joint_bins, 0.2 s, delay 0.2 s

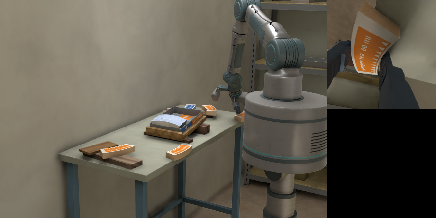R joints 24 62 102 -104 21 147, 545 -331 20, 16 -46 -87, 95 32 0, 53. Torso joints 304. Camera -1168 1606 704, 75 -61 -25, -63 -77 1

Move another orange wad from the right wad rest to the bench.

128 128 128 128 128 128 196 128
